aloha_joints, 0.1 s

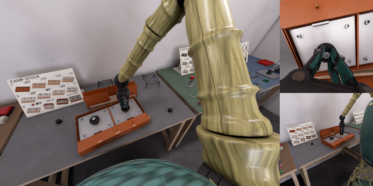R joints 135 9 25 116 -48 -32 73, 640 -74 100, 0 1 -100, 31 95 1, 19. Torso joints 676. Base. Head -18 43. Camera 130 -27 691, 70 -23 -68, -31 -95 0
[2.352, 0.161, 0.436, 2.033, -0.842, -0.558, 1.281, 0.17, 0.676, 0.000, 0.000, 0.000, -0.312, 0.744]

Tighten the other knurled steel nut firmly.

[2.361, 0.145, 0.420, 2.036, -0.810, -0.540, 1.342, 0.08, 0.676, 0.000, 0.000, 0.000, -0.312, 0.744]
